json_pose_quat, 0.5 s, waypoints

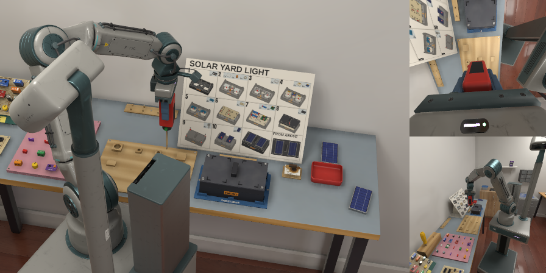R 71 -397 252, 0 1 -100, -33 94 1, 42. Base. Camera -643 791 1453, 32 -65 -69, -88 -47 3
{"arm": {"position": [0.071, -0.397, 0.252], "rotation": [0.001, 0.167, -0.986, -0.003], "gripper": 0.042}, "base": [0.000, 0.000, 0.000]}

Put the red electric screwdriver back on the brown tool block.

{"arm": {"position": [0.268, -0.438, 0.253], "rotation": [-0.002, 0.158, -0.987, -0.002], "gripper": 0.032}, "base": [0.000, 0.000, -0.001]}
